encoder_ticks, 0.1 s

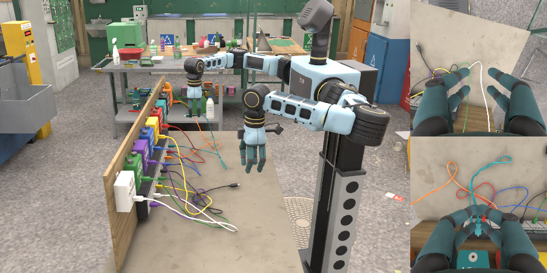R joints 93 55 -89 98 -88 93 142, 495 -259 1079, 1 0 -100, 16 99 0, 0, tips 19 -6 130, 19 6 131, -19 10 131, -19 -11 130. L joints 110 80 -100 119 -83 96 130, 402 330 1115, 2 0 -100, 0 100 0, 30, tips 19 23 131, 19 -23 131, -19 -23 131, -19 24 131. Torso joints 783. Base. Camera 709 1304 1657, -15 -90 -40, -99 17 -1
3107,2675,1036,3163,1044,3106,3664,0,19,-6,130,19,6,131,-19,10,131,-19,-11,130,3303,2953,916,3403,1107,3143,3522,30,19,23,131,19,-23,131,-19,-23,131,-19,24,131,783,0,0,2048

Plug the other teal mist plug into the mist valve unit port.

3097,2610,1035,2995,1026,3093,3567,0,19,30,100,19,-42,77,-19,-37,82,-19,36,83,3303,2954,916,3404,1107,3143,3522,30,19,24,131,19,-23,131,-19,-23,131,-19,24,132,783,0,0,2048
